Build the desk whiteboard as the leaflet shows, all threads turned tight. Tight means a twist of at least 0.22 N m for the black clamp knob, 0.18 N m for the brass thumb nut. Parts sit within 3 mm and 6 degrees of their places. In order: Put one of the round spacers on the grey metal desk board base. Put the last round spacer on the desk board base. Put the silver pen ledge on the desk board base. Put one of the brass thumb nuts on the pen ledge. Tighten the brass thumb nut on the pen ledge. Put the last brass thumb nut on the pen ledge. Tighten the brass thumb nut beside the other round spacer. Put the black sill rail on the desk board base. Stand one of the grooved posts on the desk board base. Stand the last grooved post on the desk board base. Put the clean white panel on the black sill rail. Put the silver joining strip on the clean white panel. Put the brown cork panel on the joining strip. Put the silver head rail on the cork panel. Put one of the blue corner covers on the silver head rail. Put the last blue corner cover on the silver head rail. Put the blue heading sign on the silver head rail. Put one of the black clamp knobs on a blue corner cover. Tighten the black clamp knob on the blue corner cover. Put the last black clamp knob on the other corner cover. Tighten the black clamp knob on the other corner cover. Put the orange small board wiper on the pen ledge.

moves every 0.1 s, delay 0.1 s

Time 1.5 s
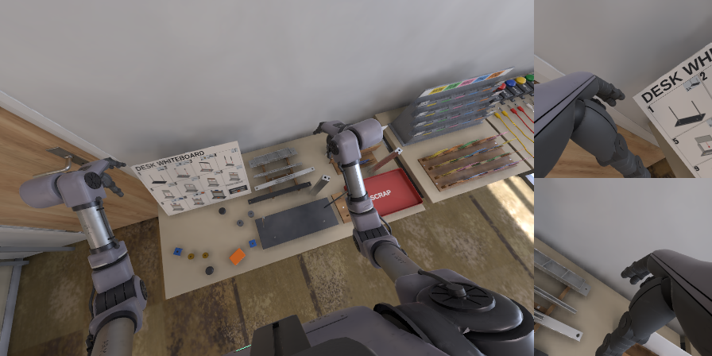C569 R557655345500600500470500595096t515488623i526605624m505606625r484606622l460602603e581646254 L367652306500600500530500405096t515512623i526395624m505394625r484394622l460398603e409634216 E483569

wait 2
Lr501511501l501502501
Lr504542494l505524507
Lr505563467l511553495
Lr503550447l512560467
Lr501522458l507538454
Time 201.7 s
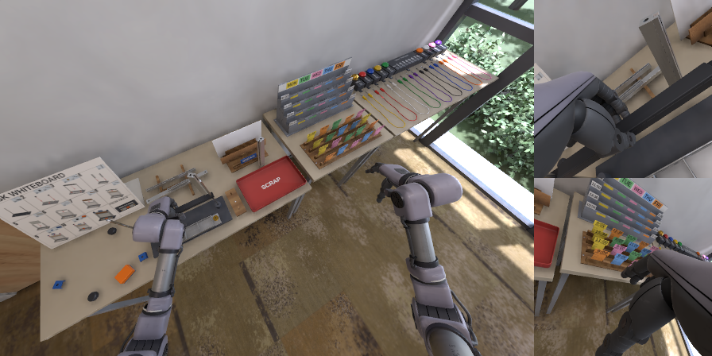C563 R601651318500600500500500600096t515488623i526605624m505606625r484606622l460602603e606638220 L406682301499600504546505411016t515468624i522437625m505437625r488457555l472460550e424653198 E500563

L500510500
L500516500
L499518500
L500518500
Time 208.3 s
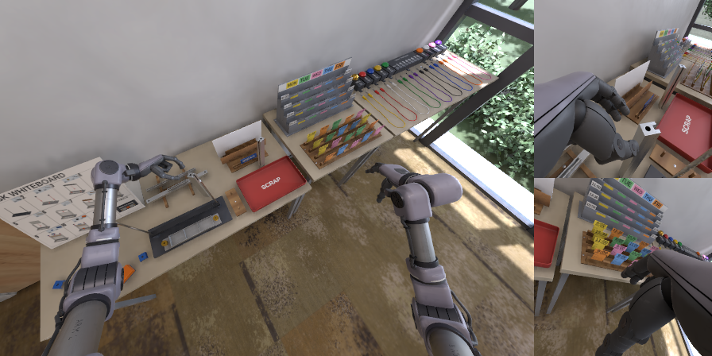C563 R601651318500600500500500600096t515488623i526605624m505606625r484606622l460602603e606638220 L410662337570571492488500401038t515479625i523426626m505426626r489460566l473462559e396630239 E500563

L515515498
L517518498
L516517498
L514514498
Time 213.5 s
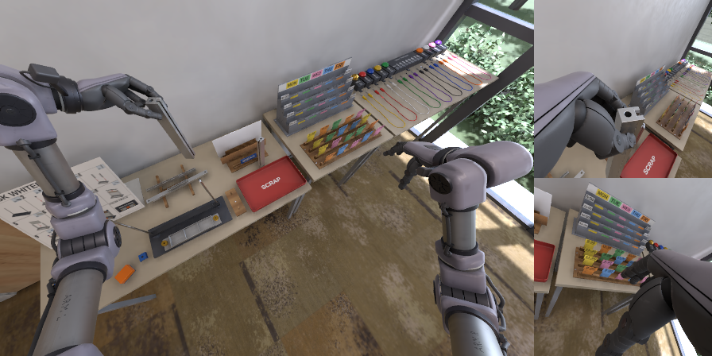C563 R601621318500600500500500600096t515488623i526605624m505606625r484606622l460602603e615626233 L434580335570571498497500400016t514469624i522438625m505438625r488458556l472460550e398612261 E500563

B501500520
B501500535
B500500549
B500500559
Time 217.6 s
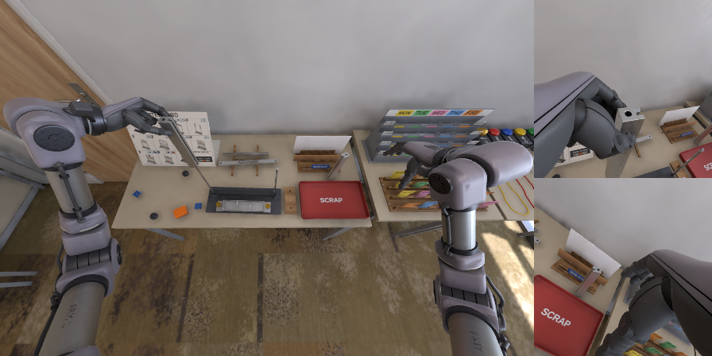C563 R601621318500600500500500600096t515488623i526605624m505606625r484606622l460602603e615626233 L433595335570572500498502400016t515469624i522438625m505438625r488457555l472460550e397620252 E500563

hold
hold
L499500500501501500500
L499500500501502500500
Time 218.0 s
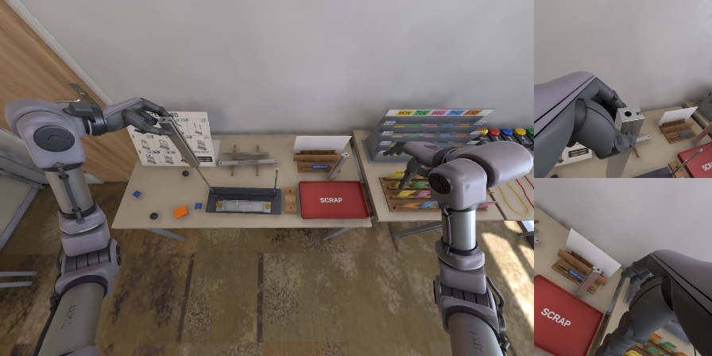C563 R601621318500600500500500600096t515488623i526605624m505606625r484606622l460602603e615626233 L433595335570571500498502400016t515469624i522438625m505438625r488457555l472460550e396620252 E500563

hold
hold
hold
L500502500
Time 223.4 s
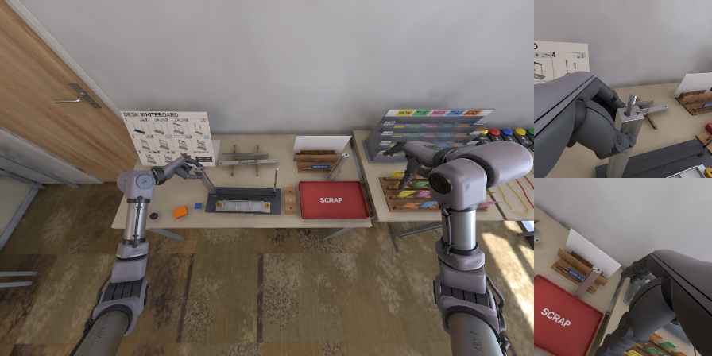C563 R601621318500600500500500600096t515488623i526605624m505606625r489540567l473537561e615626233 L432660335569572500497503400016t515469624i522438625m505438625r488457555l472460550e408642231 E500563

Lt500501500i500499500m500499500
hold
Li500499500
Lt500500499i500499500m500499500
Lt500502500i500497500m500497500
Lt500506500i501494500m500493500r500501503l500501503
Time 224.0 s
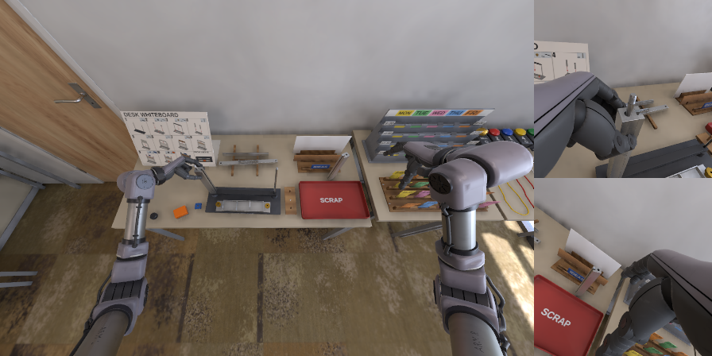C563 R601621318500600500500500600096t515488623i526605624m505606625r489540566l473538560e615626233 L432660335569572500497503400021t515472624i522436626m505436626r488457555l472460550e408642231 E500563

Lt500507500r500501505l500501504
Lt500504500i500496500r500501506l500501504
Lr500501506l500501505
Lr500501505l500501504
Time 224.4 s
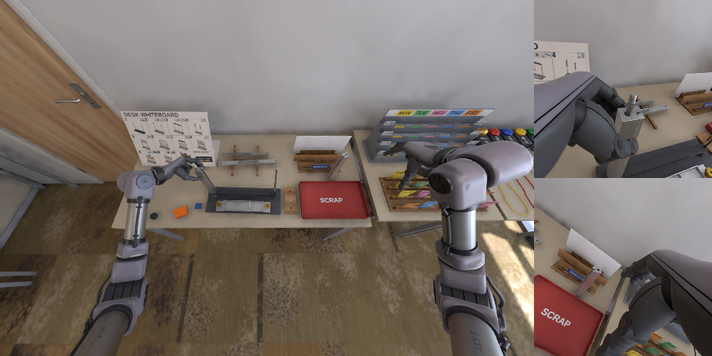C563 R601621318500600500500500600096t515488623i526605624m505606625r489540566l473538560e615626233 L432660335569572500497503400033t515478624i523430626m505430626r488458560l473461554e408642231 E500563

R500501501t500502501i500499501m500498500 L499499500r500501504l500501504
R498504505500498500500t500505501i500495501m500495500 L495495500
R496509511500496500500t500508501i499492501m500492500 L490490500
R493517521500494500500t500509501i499491500m500490500 L483484500500500502500
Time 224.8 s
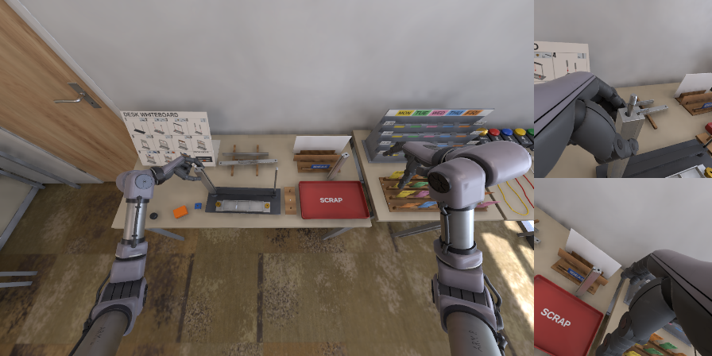C563 R600622319500600500498500600096t515490624i526602625m505604625r489540566l473538560e613627234 L432660335569572500497503400034t515478624i523429626m505429626r489460566l473462559e407641231 E500563

R491525529500492500500t500510500i500495498m500489500 L479482497500500504500
R490528534500490500500t500511500i500497498m500489500 L477484493500500508500
R490531535500489500500t500511500i500496499m500489500 L478489489500499513500
R489531536501489499500t500511500i499493500m500489500 L481494487500499516500
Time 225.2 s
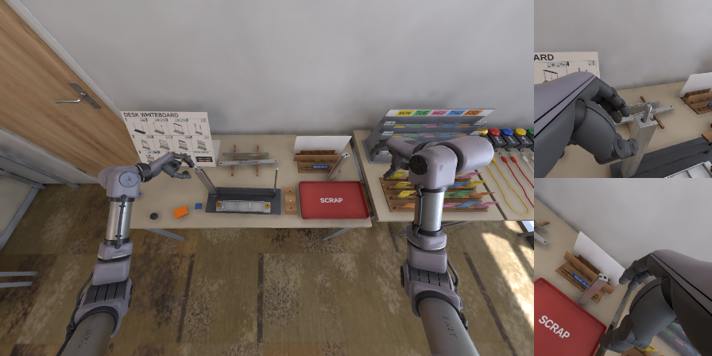C563 R597632330499600499487500599074t515503624i525592625m505591625r489540566l473538560e600633243 L423653334564577500497503400034t515478624i523429626m505429626r489460566l473462559e399637230 E500563

R490530536501489499500t500511500i499490500m500489500 L483497486500499517500
R489531537501488500500t500511500i499490500m500490500 L483499486499499518500
R490530537501489500500t500503500i499489500m500495500 L484499487499499517500
R491529535501490499500t500502500i500495500m500496500 L485499487500499517500
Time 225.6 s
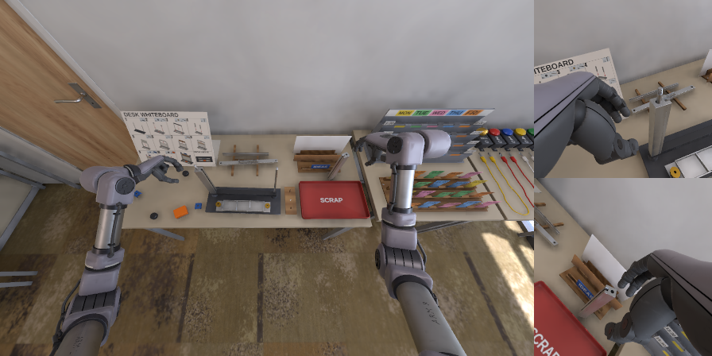C563 R591647348499600499467500594046t515518625i524580625m505576625r489540566l473538560e585631256 L413651327539592501498502400034t515478624i523429626m505429626r489460566l473462559e395636225 E500563

R491527532501490499500t500502500i500495500 L484499486500499518500
R493521524501493499500t500504500i500498500m500497500 L484499486499499518500
R496512515501496500500t501513498i499493499m500493498r500501498l500500498 L485499487499499516500
R499506507t500501500i500499500m500501500r500501500l500500499 L488500488499499514500
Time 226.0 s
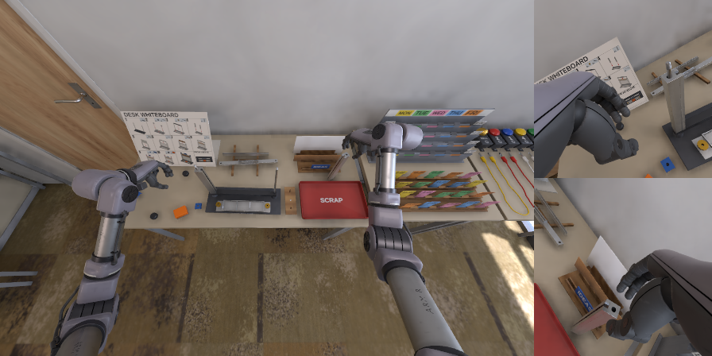C563 R588657360500600500456500590040t515519625i523574625m505573625r489540566l473538560e579626264 L406651322517599501500501400034t515478624i523429626m505429626r489460566l473462559e395637222 E500563

Rm500502500r500500501l500500501 L490501490499500512500
R501500500500500499500m500504501l500500501 L494500495500500507500
hold
hold
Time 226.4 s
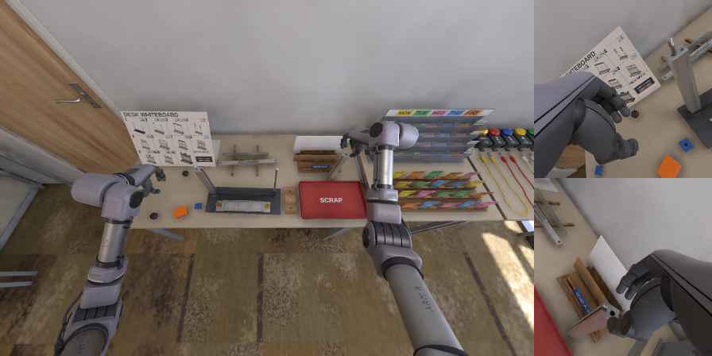C563 R588658362500600500455500589037t515521624i523573625m505573625r489540566l473538560e579625266 L401651318500600501500501400034t515478624i523429626m505429626r489460566l473462559e396638220 E500563

hold
R500507499
R500514499
R500520499
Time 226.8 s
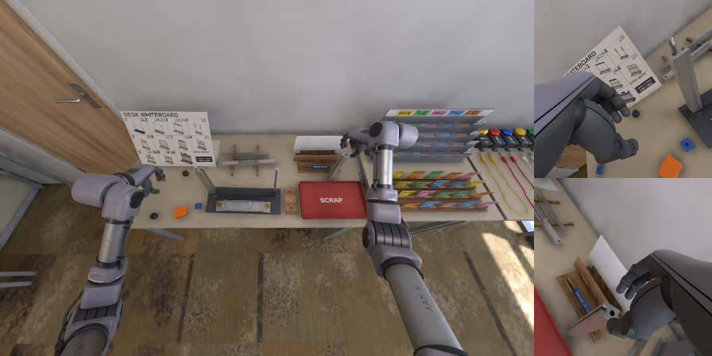C563 R588659362500600500455500589038t515520625i523573625m505573625r489540566l473538560e578625265 L401651318500600501500501400034t515478624i523429626m505429626r489460566l473462559e396638220 E500563

R500521500
R500518500
R500513500
hold
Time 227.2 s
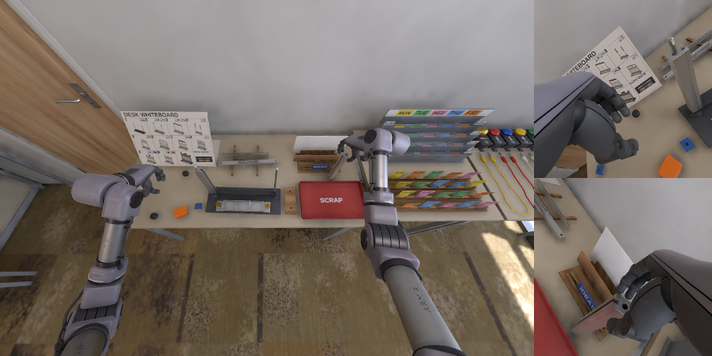C563 R588668361500600500455500589038t515520625i523573625m505573625r489540566l473538560e578626264 L400651318500600501500501400034t515478624i523429626m505429626r489460566l473462559e396638220 E500563

hold
R500500500t500503500i500498500m500498500
Rt500506500i500495500m500495500
Rt500506500
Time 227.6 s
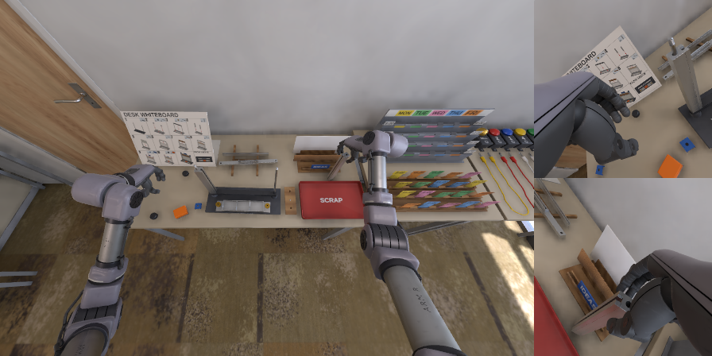C563 R588669362500600500455500589037t515521625i523573625m505573625r489540566l473538560e578626264 L401651318500600501500501400034t515478624i523429626m505429626r489460566l473462559e396638220 E500563

Rt500505500i500495500m500495500
Rt500505500i500495500m500495500
Rt500504500i500495500m500495500
Rt500504500i499495500m500495500
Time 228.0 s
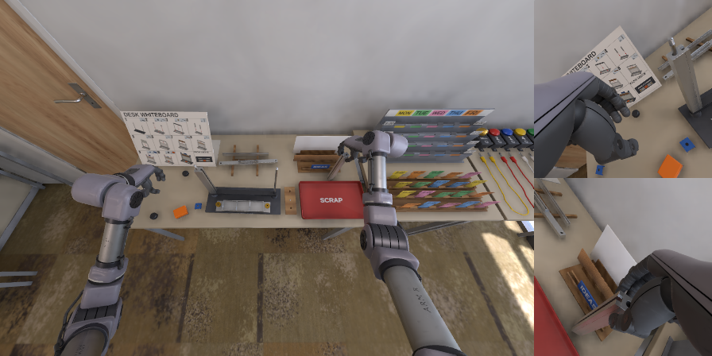C563 R588669361500600500455500589024t515528625i522567625m505567625r489540566l473538560e578626264 L401651318500600501500501400034t515478624i523429626m505429626r489460566l473462559e396638220 E500563

Rt500499500i499495500m500495500
Rt500505498i500497499m500498499
Rt501517495i500493498m500494497r500500497l500500498
Rt503528490i499490496m500491495
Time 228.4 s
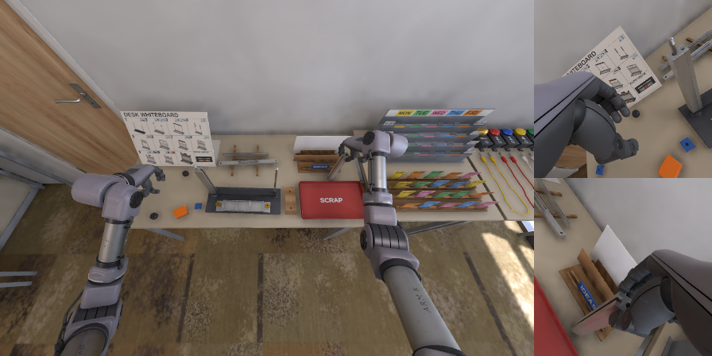C563 R588669362500600500455500589020t515528625i522562626m505562626r489540566l473538560e578626264 L401651318500600501500501400034t515478624i523429626m505429626r489460566l473462559e396638220 E500563

Rt503529489i499487495m500488494r500500497l500500497
R500499501i499486495m500487494r500500497
R500494501r500500497l500500498
R500488500r500500497l500500498
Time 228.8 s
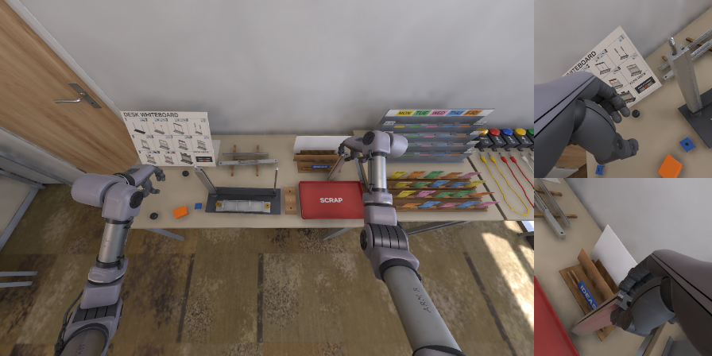C563 R588669362500600500455500589016t515531624i522563625m505563625r489540563l473538556e578626264 L401651318500600501500501400034t515478624i523429626m505429626r489460566l473462559e396638220 E500563

R501479500r500500497l500500498
R501473500
R500473501r500501497l500501498
R500479501
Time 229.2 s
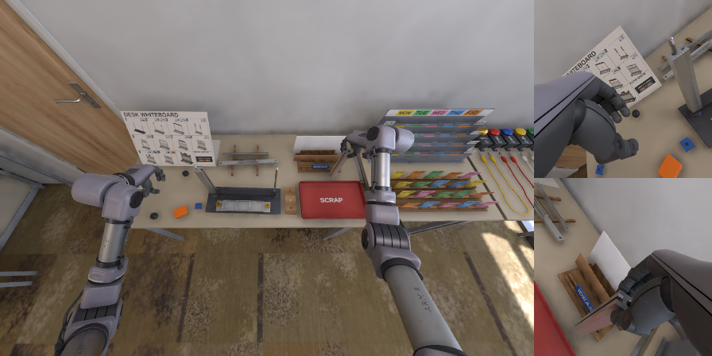C563 R588661361500600500455500589016t515531624i522563625m505563625r489540559l473538554e579625265 L401651318500600501500501400034t515478624i523429626m505429626r489460566l473462559e396638220 E500563

R500488500
Rt504527489r500501499l500501498
hold
hold
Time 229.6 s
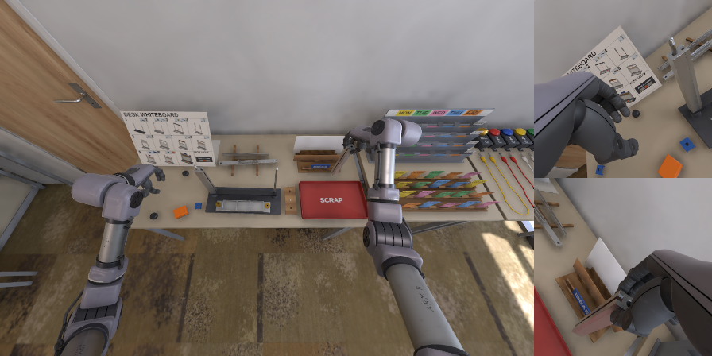C563 R588655362500600500455500589016t515532624i522563625m505563625r488541557l473539552e579624266 L401651318500600501500501400034t515478624i523429626m505429626r489460566l473462559e396638220 E500563

hold
B500504500
B500511500
B500519500
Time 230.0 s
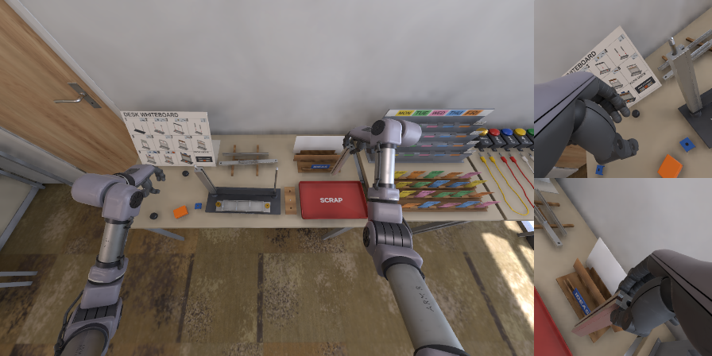C563 R588655362501600500455500589016t515532624i522563625m505563625r488542556l472539551e578624266 L401651318500600501500501400034t515478624i523429626m505429626r489460566l473462559e395638220 E500563

B500527500
B500535499
B500541499
B500547500
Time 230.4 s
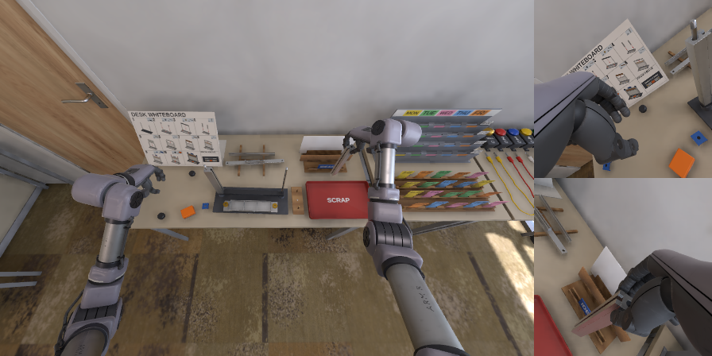C563 R588655362500600500455500589016t515532624i522563625m505563625r488542556l472539551e579624266 L401651318500600501500501400034t515478624i523429626m505429626r489460566l473462559e396638220 E500563

B500552500
B500558500
B500563499
B500566499
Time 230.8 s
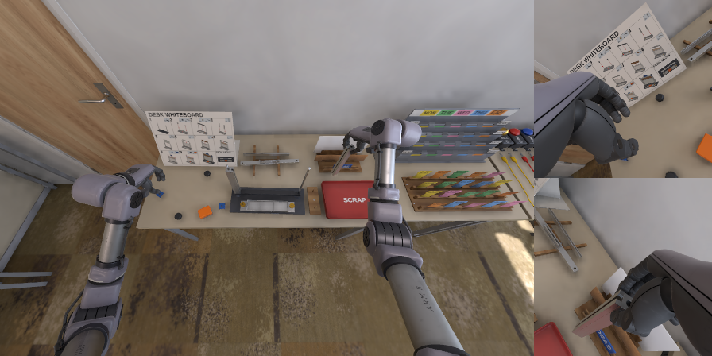C563 R588655362500600500455500589016t515532624i522563625m505563625r488542556l472539551e579624266 L401651318500600501500501400034t515478624i523429626m505429626r489460566l473462559e396638220 E500563

B500568500
B500568500
B500569499
B500569499
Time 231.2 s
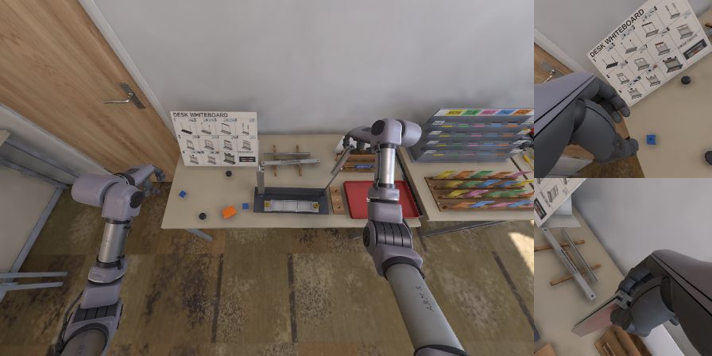C563 R588656362500600500455500589016t515532624i522563625m505563625r488542556l472539551e579624266 L401651318500600501500501400034t515478624i523429626m505429626r489460566l473462559e396638220 E500563

B499569500
B499567500
B500564499
B500560499
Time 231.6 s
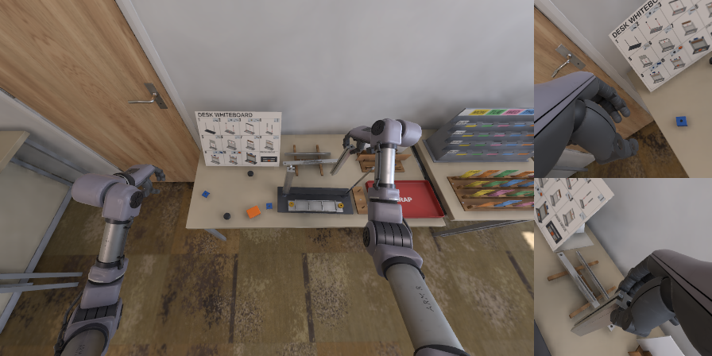C563 R588656362500600500455500589016t515532624i522563625m505563625r488542556l472539551e576624266 L400651318500600501500501400034t515478624i523429626m505429626r489460566l473462559e393638220 E500563

B500555500
B500550500
B500545500
B500538500
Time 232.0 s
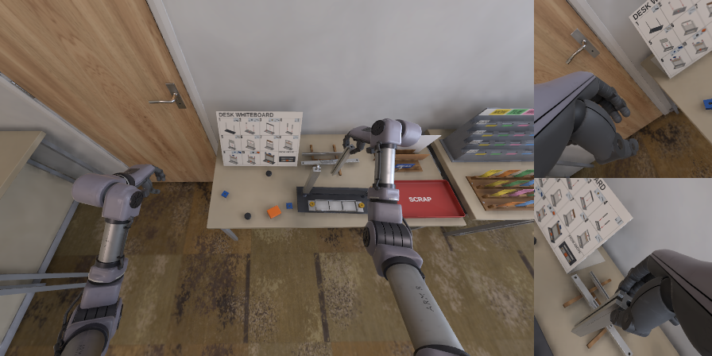C563 R588656362500600500455500589016t515532624i522563625m505563625r488542556l472539551e579624266 L401651318500600501500501400034t515478624i523429626m505429626r489460566l473462559e396638220 E500563

B500532500
B500523499
B500516500
B500509500
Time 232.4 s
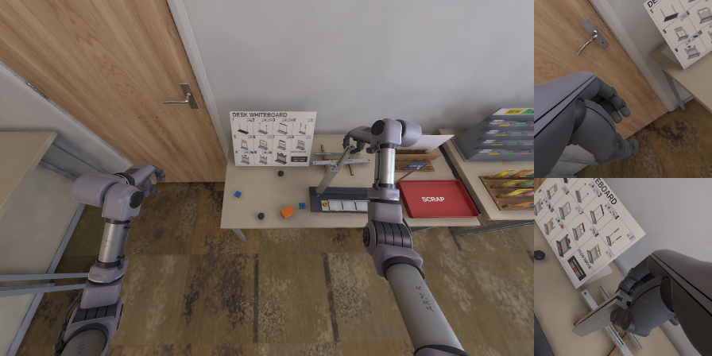C563 R588656362500600500455500589016t515532624i522563625m505563625r488542556l472539551e578624266 L400651318500600501500501400034t515478624i523429626m505429626r489460566l473462559e396638220 E500563

hold
hold
hold
hold
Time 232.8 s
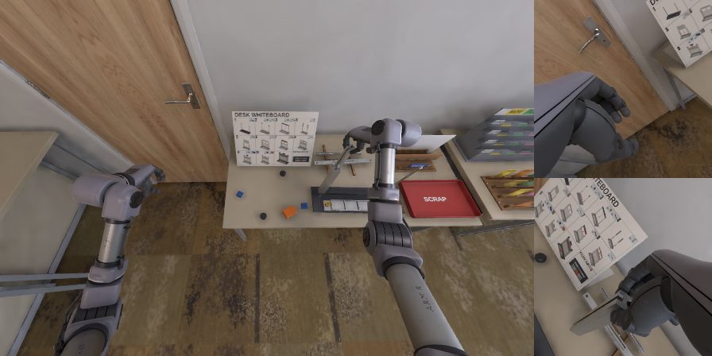C563 R588656362500600500455500589016t515532624i522563625m505563625r488542556l472539551e579624266 L401651318500600501500501400034t515478624i523429626m505429626r489460566l473462559e396638220 E500563

hold
R504493498500501500500
R509484496500502500500
R516472492500504500500i499485495r500501500l500501500
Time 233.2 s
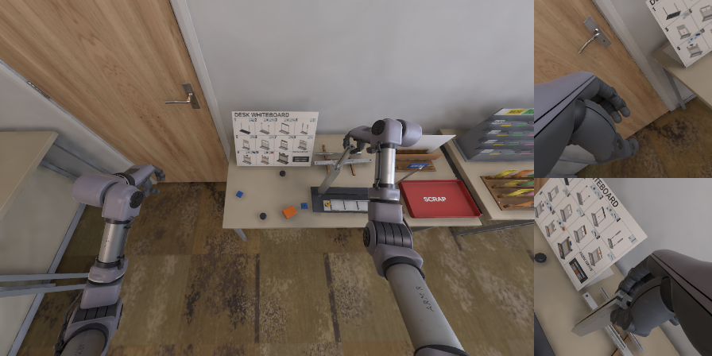C563 R589655361500600500455500589016t515532624i522563625m505563625r488542556l472539551e579624266 L400651318500600501500501400034t515478624i523429626m505429626r489460566l473462559e396638220 E500563

R522462489500506500500
R526457488500506500500
R526455488500506500500
R526454487500507500500
